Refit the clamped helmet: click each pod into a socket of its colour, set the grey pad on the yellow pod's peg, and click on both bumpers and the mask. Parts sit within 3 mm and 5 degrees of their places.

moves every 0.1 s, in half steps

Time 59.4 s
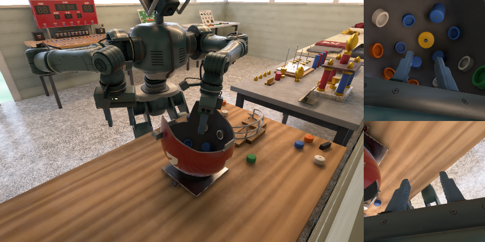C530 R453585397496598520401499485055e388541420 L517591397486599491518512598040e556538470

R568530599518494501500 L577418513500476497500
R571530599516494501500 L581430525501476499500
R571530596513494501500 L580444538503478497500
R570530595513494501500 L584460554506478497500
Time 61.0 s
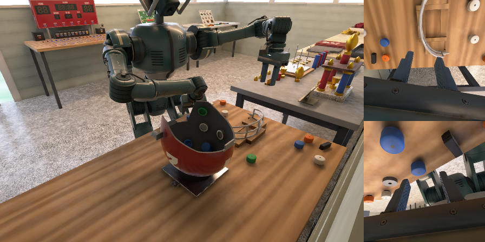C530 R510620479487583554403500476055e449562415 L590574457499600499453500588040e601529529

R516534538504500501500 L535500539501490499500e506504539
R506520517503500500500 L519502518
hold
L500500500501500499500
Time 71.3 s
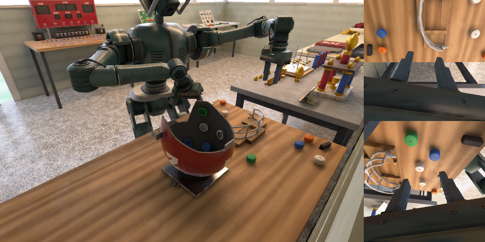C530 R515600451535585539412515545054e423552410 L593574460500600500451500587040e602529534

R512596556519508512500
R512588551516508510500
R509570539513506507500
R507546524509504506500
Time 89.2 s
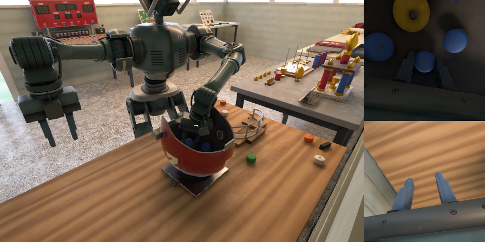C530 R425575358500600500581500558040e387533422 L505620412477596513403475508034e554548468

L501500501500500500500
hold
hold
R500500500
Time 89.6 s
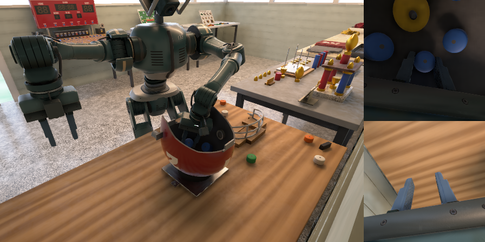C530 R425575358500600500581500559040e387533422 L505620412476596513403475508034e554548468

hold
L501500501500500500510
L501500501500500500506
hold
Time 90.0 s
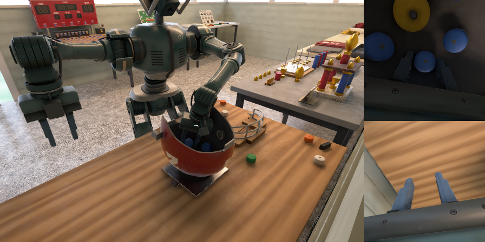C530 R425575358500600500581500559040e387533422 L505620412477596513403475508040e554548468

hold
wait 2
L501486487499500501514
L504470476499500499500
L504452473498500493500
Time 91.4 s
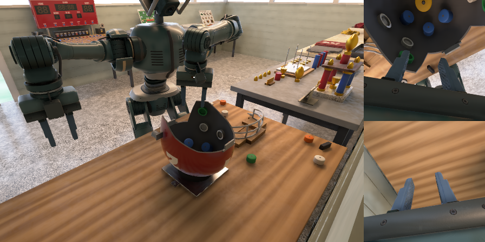C530 R425575358500600500581500559040e387533422 L510576415501599515401499514054e547521471

L534470597518500490500
L539502607523498494500e563476536
L539526610524498495500
L539542610524498498500
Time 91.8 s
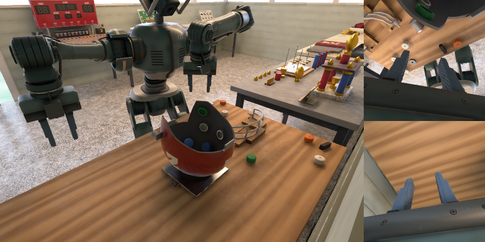C530 R425575358500600500581500559040e387533422 L518574437507595530401503513054e561515479

L537550608524496498500
L536554607523496500500
L533556604523496500500
L533560604523496500500
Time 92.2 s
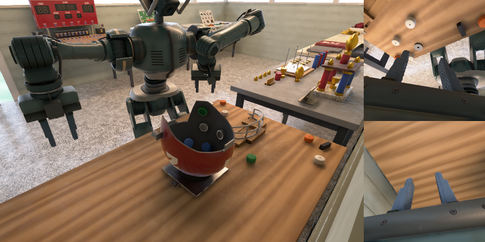C530 R425575358500600500581500559040e387533422 L526585461507589545401502511054e575519487

L533560601521496501500
L531560600520496500500e543526533
L530562598520496500500e537528530
L529562597520496500500
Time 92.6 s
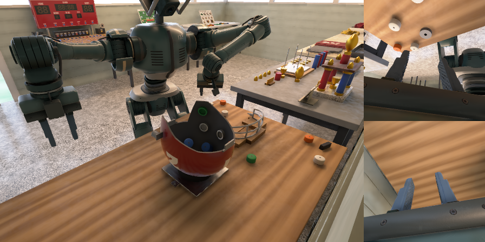C530 R425575358500600500581500559040e387533422 L533598483506581558400501508054e585526494

L530564598520496500500
L526566597520496500500
L523566594520496500500
L520564589517496500500
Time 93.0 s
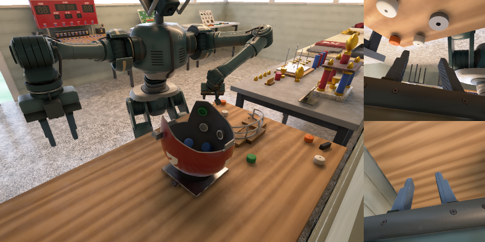C530 R425575358500600500581500559040e387533422 L538611502504573568400500506054e592536501

L516564582516496498500e527564532
Re500500500 L511550561513496498500e523570534
L506534539508498500500e515556528
L502518518503498500500e507526515
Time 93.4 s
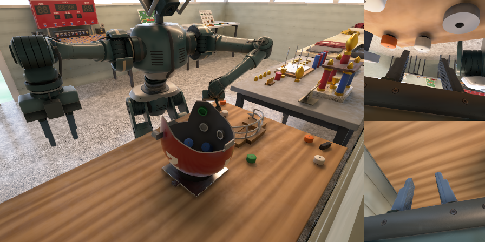C530 R425575358500600500581500559040e387533422 L541623519502564576400500503054e597549507

L500506506e501506504
Le500504503
hold
hold
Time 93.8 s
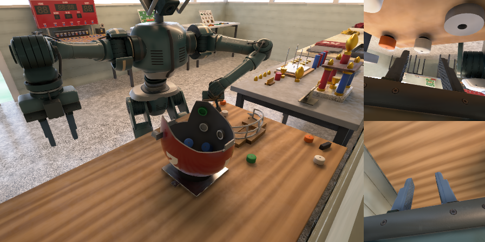C530 R425575358500600500581500559040e387533422 L541624520502564576400500502054e597551509

hold
hold
L506512511
L509526522e505520515
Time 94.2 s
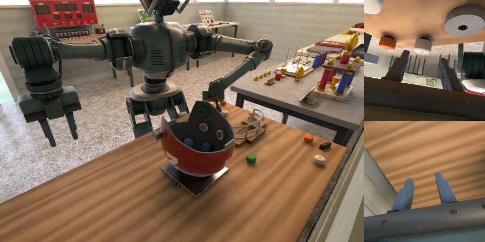C530 R425575358500600500581500559040e387533422 L541625520502564576400500502054e597551509

L506532528e506538525
L503532528e506536525
L503528525500502500500e503526517
L502522518e502522513
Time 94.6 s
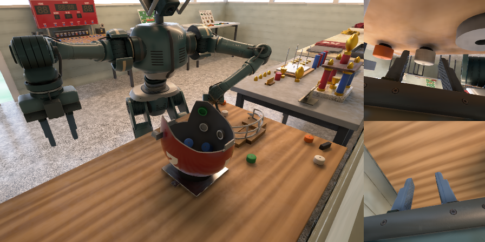C530 R425575358500600500581500559040e387533422 L542632526502564577400500503054e599558514

L500512508500500500500
L500504503
hold
hold
L500500500500500500460
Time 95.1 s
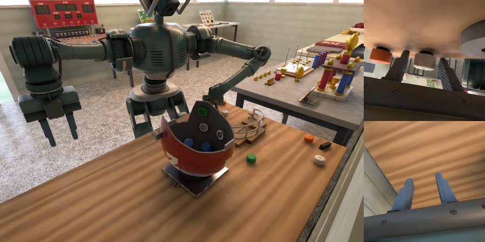C530 R425575358500600500581500559040e387533422 L542634528502564577400500503054e599560515

L500500500500500500460
L500500500500500500460
L500500500500500500460
L500500500500500500464
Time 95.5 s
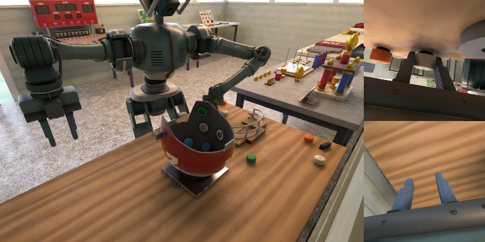C530 R425575358500600500581500559040e387533422 L542634528502564577400500503034e599560515

hold
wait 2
L499480496497500500500
L497458486493502504500
L491438463483506509500
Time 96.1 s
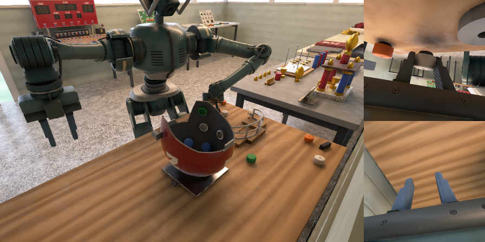C530 R425575358500600500581500559040e387533422 L542629526501566575400499503033e600557516

L485426438475508512500
L480420420471508513500
L477422408471508513500
L476428401472508512500
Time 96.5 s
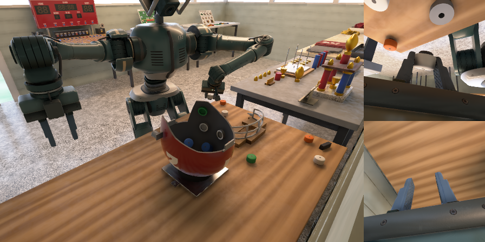C530 R425575358500600500581500559040e387533422 L538613510499581559401491511033e600546515

L476430399472506512500e485450472
L474432397472506512500
L473432396472506512500
L473436396472506512500
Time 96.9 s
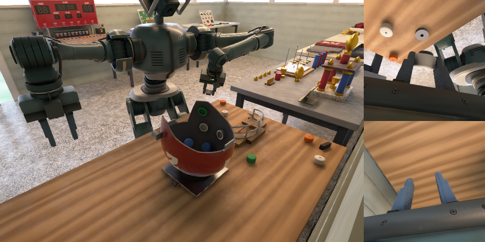C530 R425575358500600500581500559040e387533422 L533597487494591541403485518033e596536508

L471436394470506510500
L471438394470506510500
L471438392470506510500
L473442390472506512500
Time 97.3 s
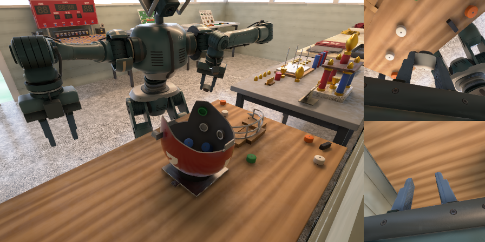C530 R425575358500600500581500559040e387533422 L526583463488597520405482526033e591530500

L471446389472506512500e470476465
L471450389470504510500
L471456383468504510500
L471470380469506512500
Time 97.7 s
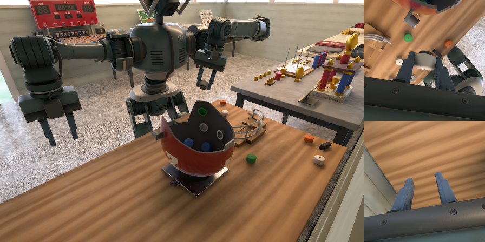C530 R425575358500600500581500559040e387533422 L520572438479598499408481534033e583526492

L471484380470506510500
L474508389472506509500
L476530396473506508500
L480556403477506506500
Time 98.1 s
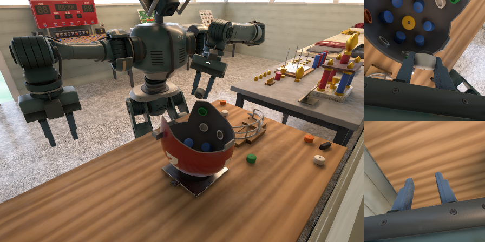C530 R425575358500600500581500559040e387533422 L513573413472594481412482543033e575531482

L481578407477506506500
L483592414477506506500
L482598421480504506500
L480596425479504505500
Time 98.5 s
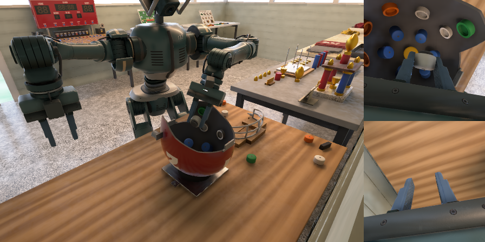C530 R425575358500600500581500559040e387533422 L509590394466589469415484550033e567544475

L479590430479504505500
L479568444482504502500
L484542459486502500500
L491520480492502500500
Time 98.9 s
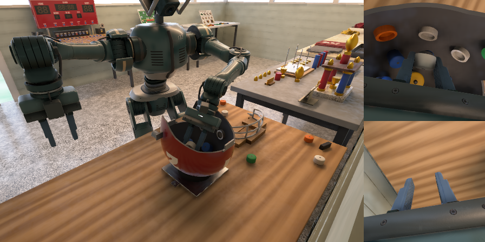C530 R425575358500600500581500559040e387533422 L504605381463583458416490554033e559554471

L497508494
hold
hold
L497482511506500497500
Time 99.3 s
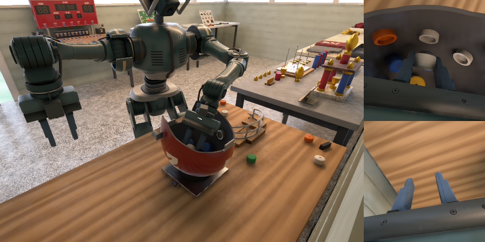C530 R425575358500600500581500559040e387533422 L504606380462582457417490555033e559555471

L495462526514502491500
L485450561524506481500
L473452597534508474500
L471458616538508472500
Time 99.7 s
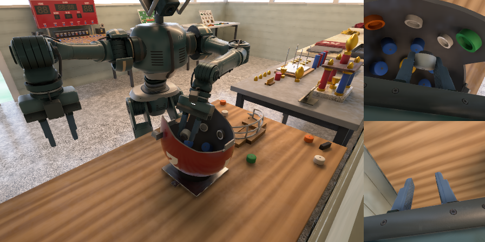C530 R425575358500600500581500559040e387533422 L501596393472592473417492556033e558544470

L472470624539508474500
L477482631538508472500e490454502
L481494632536508474500e490460502
L492512629536508474500
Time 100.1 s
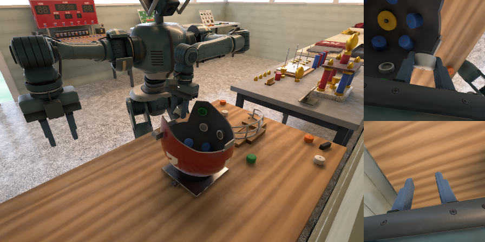C530 R425575358500600500581500559040e387533422 L496591421491600500419493558033e557534471

L504530623535506473500
L518546617534504474500
L529560617535504473500
L536568613533504471500
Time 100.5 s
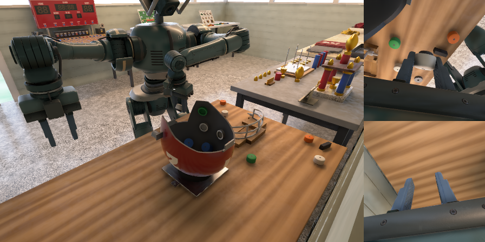C530 R425575358500600500581500559040e387533422 L499600447512596525420495560033e557535471

L540572605532504473500
L544578601532502473500
L544578593532502473500
L542580586532502473500
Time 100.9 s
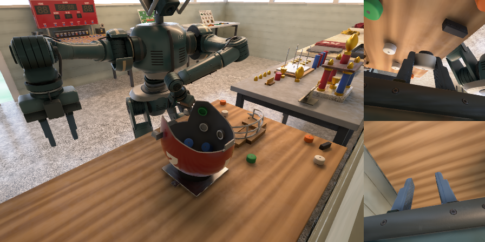C530 R425575358500600500581500559040e387533422 L509617469532583546421497561033e556544469

L538578576531500471500
L528564552522500477500
L516548529515502484500
L507528513508500491500
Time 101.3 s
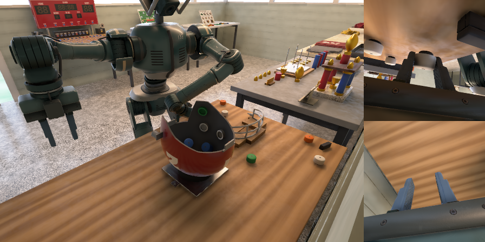C530 R425575358500600500581500559040e387533422 L515631481546566559421500561033e552556468

L500514503
hold
L500502500
hold
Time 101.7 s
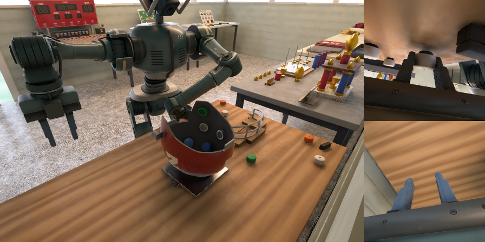C530 R425575358500600500581500559040e387533422 L515633482547565560421500561033e551557468

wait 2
L500502500
L500508500
L500510500
L500508500
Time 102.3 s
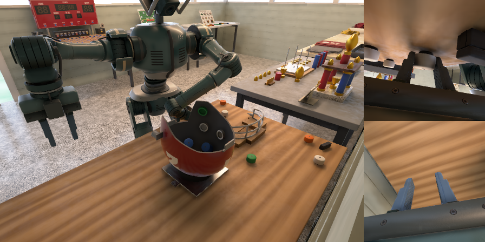C530 R425575358500600500581500559040e387533422 L515634482546565560421500561033e551558468

L500500500
hold
hold
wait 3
L500500500500500500513
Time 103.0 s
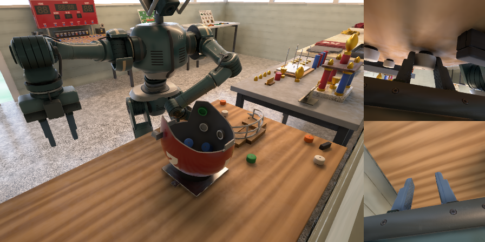C530 R425575358500600500581500559040e387533422 L515634482546565560421500561033e551558468

hold
L499500499
hold
L500500500
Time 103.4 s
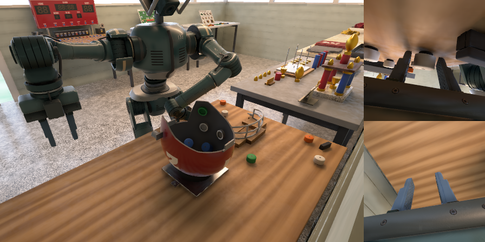C530 R425575358500600500581500559040e387533422 L515634482546565560421500561046e550558468

hold
hold
L499496499
L497488497
L497488497
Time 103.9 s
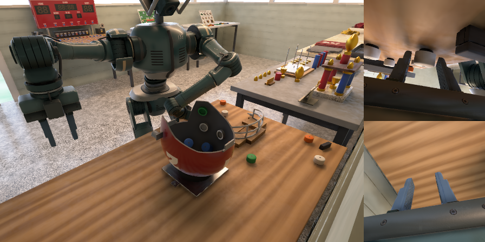C530 R425575358500600500581500559040e387533422 L515632481547565560421500561046e550557468

hold
hold
L500500500500500500460
L500500500500500500460
